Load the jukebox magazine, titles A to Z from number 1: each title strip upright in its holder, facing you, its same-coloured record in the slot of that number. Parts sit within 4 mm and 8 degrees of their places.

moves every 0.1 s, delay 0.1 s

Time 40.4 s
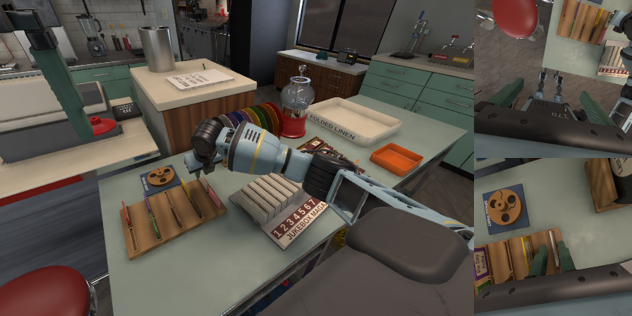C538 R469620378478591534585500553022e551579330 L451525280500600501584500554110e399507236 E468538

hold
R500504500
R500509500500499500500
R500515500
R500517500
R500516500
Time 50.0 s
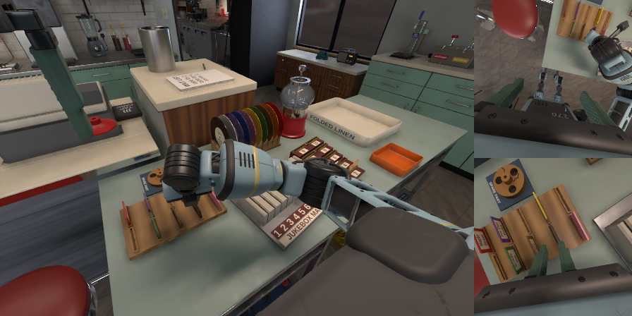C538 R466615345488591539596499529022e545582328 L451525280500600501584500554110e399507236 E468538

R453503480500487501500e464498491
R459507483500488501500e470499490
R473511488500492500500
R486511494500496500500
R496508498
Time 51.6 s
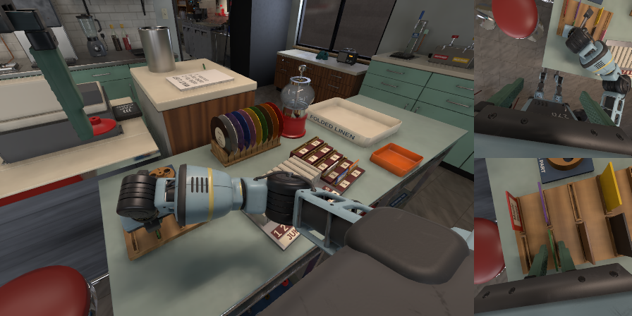C538 R439627334479591535585499553022e527586321 L451525280500600501584500554110e399507236 E468538

hold
hold
R500500500500500501478
hold
hold
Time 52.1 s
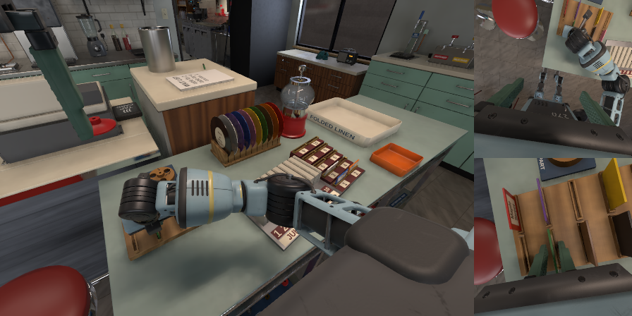C538 R439629334478591535585500553018e528587320 L451525280500600501584500554110e399507236 E468538

hold
hold
hold
R500492500
R501482501
R503470502500501499500e499485507
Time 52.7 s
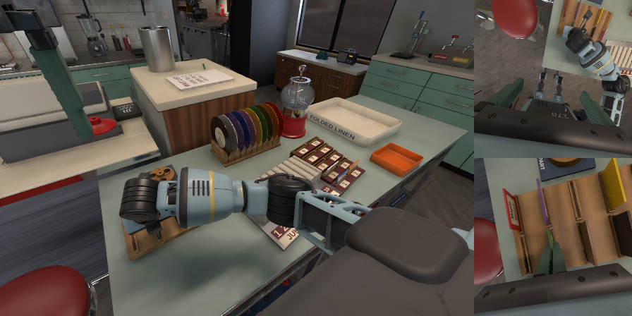C538 R439628334478591535585500553003e528587321 L451525280500600501584500554110e399507236 E468538

R508463504500503499500e502481510
R522466511500506500500
R538476518500509500500
R547486522500511500500
R551494523501512500500
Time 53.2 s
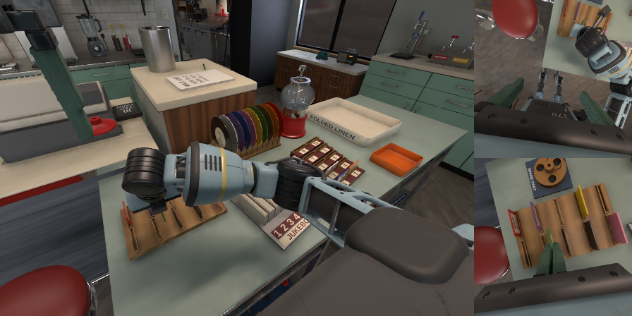C538 R446613337480591536588500547003e534580326 L451525280500600501584500554110e400507236 E468538

R552497524501513500500e543500508
R552498524501513500500e543497506
R551497524501513500500e542497504
R552497524500513500500e541497501
R552497524500513500500e541496499
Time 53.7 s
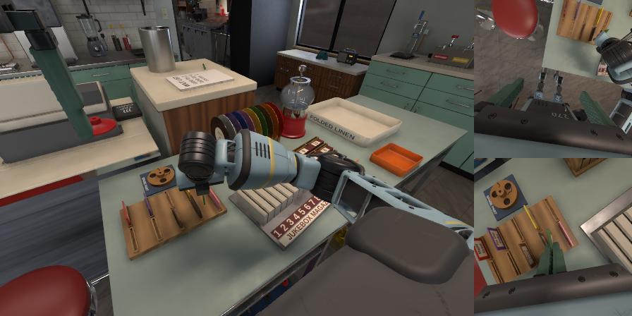C538 R474609350489590541597500526003e557580330 L451525280500600501584500554110e399507236 E468538

R551496523501513500500e540493498
R552498523501513499500e540493496
R552497524501513499500e539491494
R552497523501513500500
R552497523501512500500
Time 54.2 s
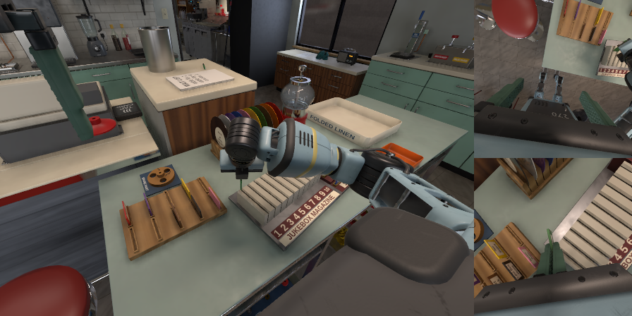C538 R505607364500590544600500499003e579576328 L451525280500600501584500554110e399507236 E468538

R552497523501512499500
R552497523501513499500
R551497523501513500500
R552497523501513500500
R552497523500513499500e525484489
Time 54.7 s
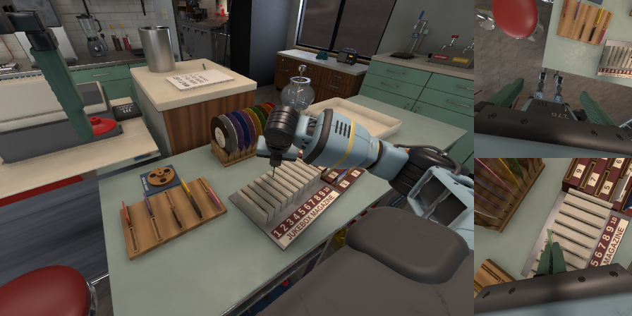C538 R533606377511589544597500475003e597571323 L451525280500600501584500554110e399507236 E468538

R552497523500513499500
R552496523501513500500
R551497523501512500500
R552497523501512499500
R552497522501513499500
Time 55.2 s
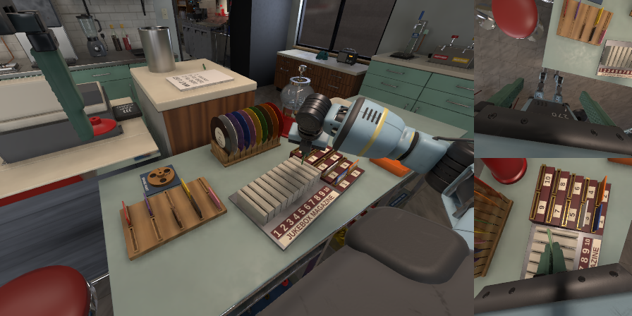C538 R562604389521589541588500453003e609564317 L451526280500600501584500554110e399507236 E468538

R552497522501513499500
R551497523501513499500
R552497523501513499500
R550499522501512499500
R545510519501511499500
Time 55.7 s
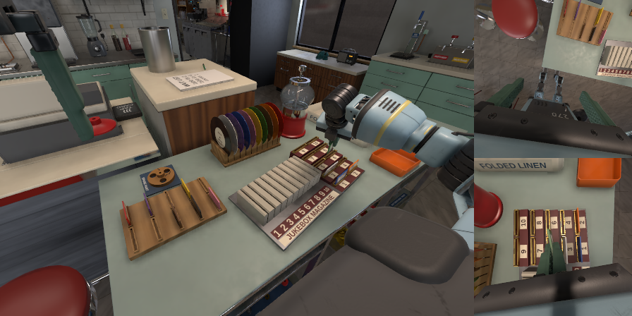C538 R590603401532588535574500433003e611561315 L451526280500600501584500554110e399507236 E468538

R536523516501509499500e494504504
R522534510501505499500
R510538505501503500500
R503532501
R500522500500500500500
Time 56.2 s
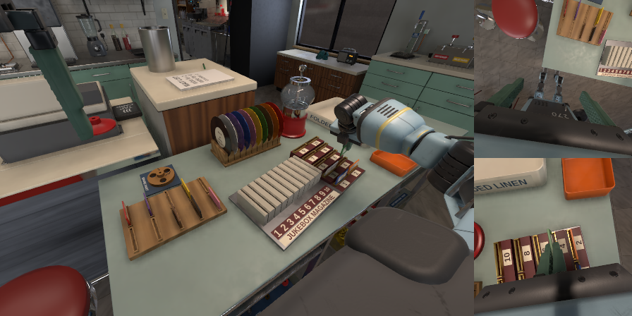C538 R607615408537587531564500423003e608564317 L451525280500600501584500554110e399507236 E468538

R499511500
hold
hold
hold
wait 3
R501504501
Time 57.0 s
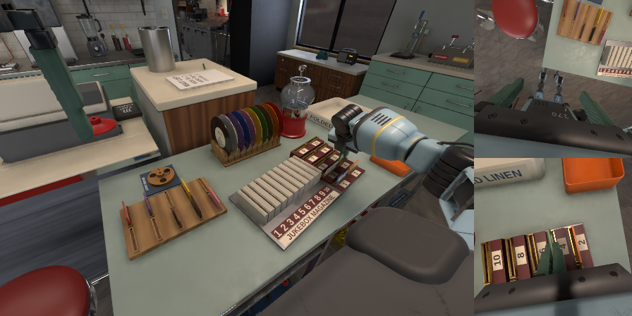C538 R607621408537587531564500423003e607567317 L451525280500600501584500554110e399507236 E468538

R501507501
R501509500
R500508500
R499505499
R498502498
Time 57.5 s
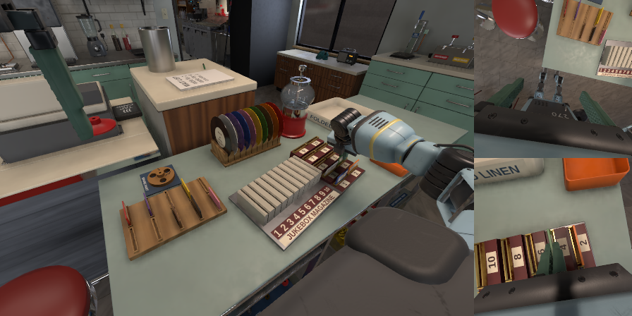C538 R607625409537587531564500423003e607568317 L451525280500600501584500554110e399507236 E468538

R500502499498500503500
R500504500495500505500
R500504501496500505500
R500504501497500503500
hold
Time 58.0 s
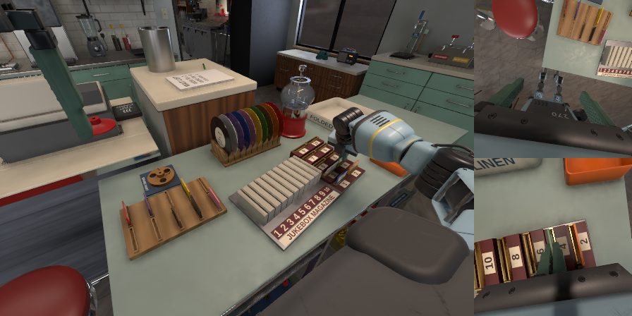C538 R607627408532591527564500423003e605569318 L451525280500600501584500554110e399507236 E468538

hold
hold
R501500500500500500519
hold
hold
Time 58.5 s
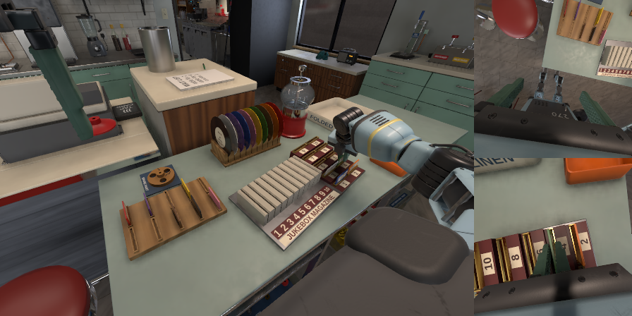C538 R607627409532591526564500423019e604569319 L451525280500600501584500554110e399507236 E468538

hold
hold
hold
hold
R500492500
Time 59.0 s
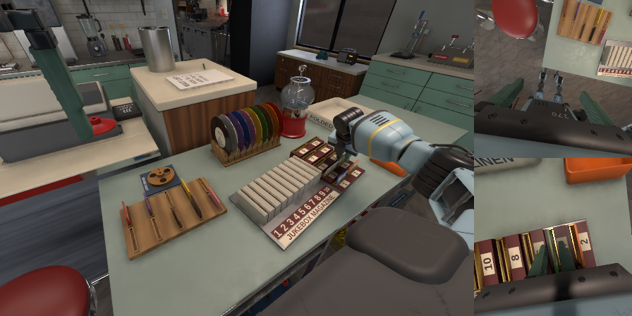C538 R607627409532591526564500423022e604569319 L451525280500600501584500554110e399507236 E468538

R498483499
R492475496500498500500
R481472493500494500500
R467480487500490500500
R454493482500487501500
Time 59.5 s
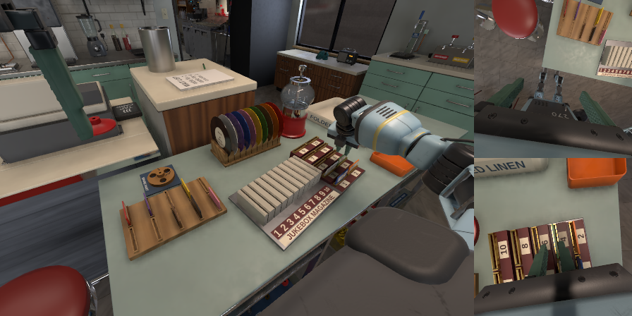C538 R602616407530591528569500427022e607565318 L451525280500600501584500554110e399507236 E468538

R449500479500485501500
R447500479499484500500e504498497
R447500479499485500500e499499501
R447501479500485500500
R448501479500485500500
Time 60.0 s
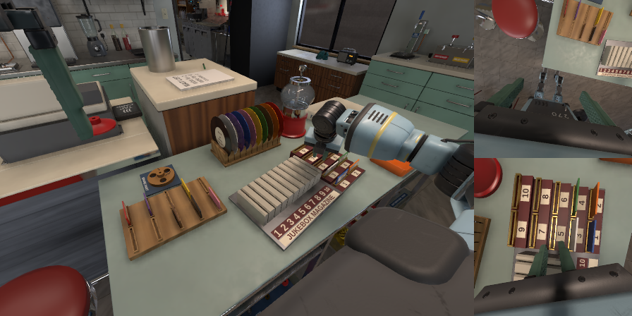C538 R577615396522591535585500447022e610564315 L451525280500600501584500554110e399507236 E468538

R448501479499485501500
R448499479499485501500
R447499479500484500500
R447500479500484500500
R448500479500485500500
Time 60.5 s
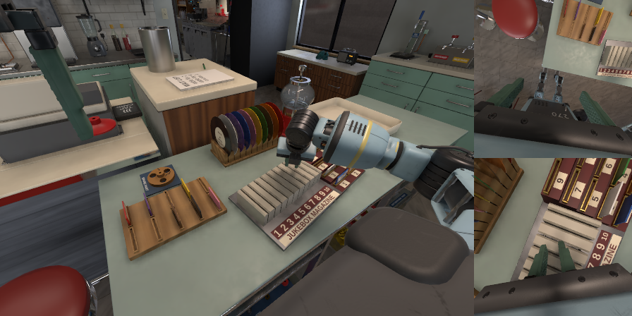C538 R548615385511591540596500473022e605569318 L451525280500600501584500554110e399507236 E468538

R448500478500485500500e477509511
R448500478500485500500
R447499479500485501500
R447500478499485501500
R448500478499484500500
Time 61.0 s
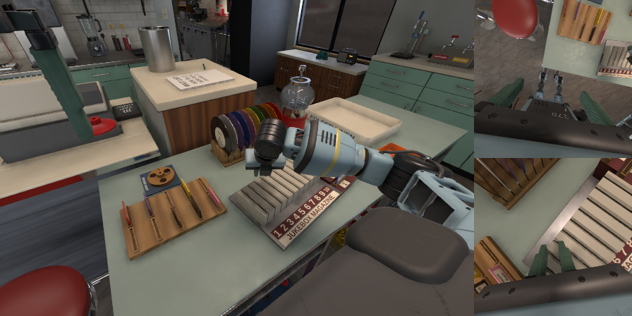C538 R517615372498591541600500504022e592575324 L451525280500600501584500554110e399507236 E468538

R448500478500484500500
R448500478500485500500e465506508
R447500478500485500500
R447499478500485500500
R449501478500485501500
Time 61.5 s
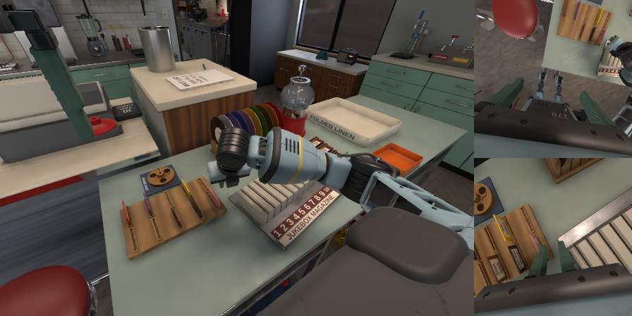C538 R491615361488591539595499530022e572580329 L451525280500600501584500554110e399507236 E468538

R453503480500486501500
R459507482500488500500
R472511488500492500500e480503499
R486512494500496500500
R496508498
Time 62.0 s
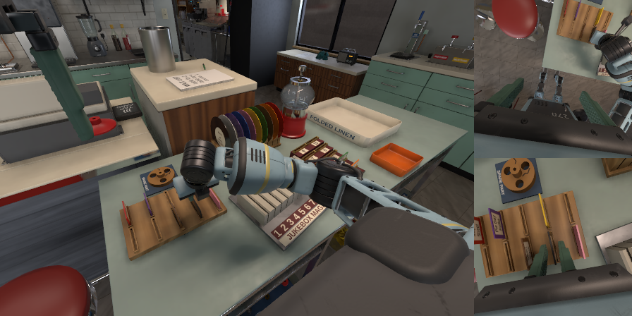C538 R467619351480591535586499551022e555583329 L451525280500600501584500554110e400507236 E468538

hold
hold
hold
hold
R500504500
R500509500
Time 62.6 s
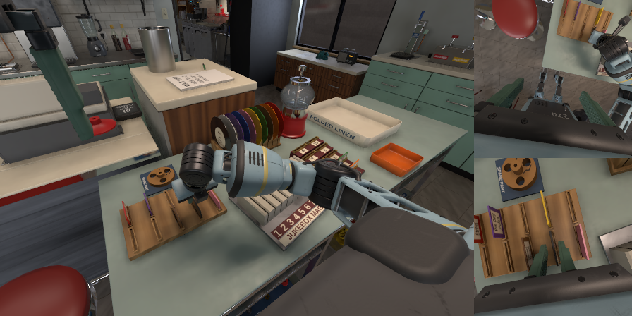C538 R467620351479591535585499552022e554584328 L451525280500600501584500554110e399507236 E468538

R500515500500499500500
R500518500
R500517500
R500512500
R500506500
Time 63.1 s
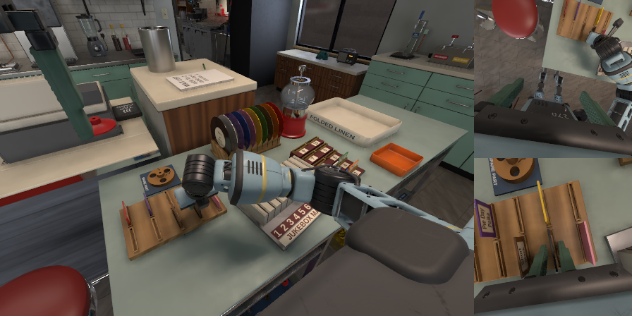C538 R467628351479591535585499553022e555587327 L451525280500600501584500554110e399507236 E468538

hold
hold
R500500500500500501478
hold
hold
hold
